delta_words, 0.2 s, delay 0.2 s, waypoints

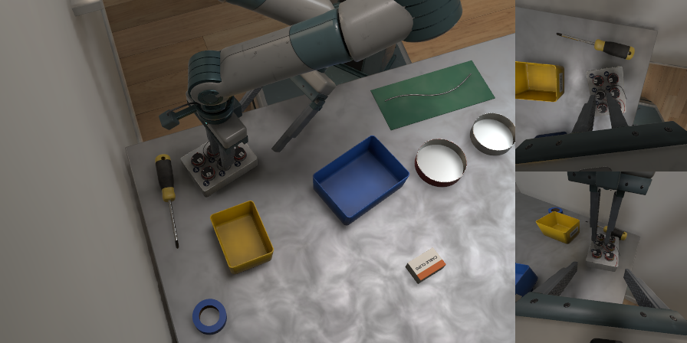R -17 1057 644, -61 63 -48, -62 -1 79, 112. L -91 1043 570, 0 100 0, -58 0 82, 27. Camera 1913, -2 89 45, 100 2 0

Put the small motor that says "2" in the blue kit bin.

R left 31 down 26 near 20 tipnear 1 cw 3 L right 0 tipaway 0
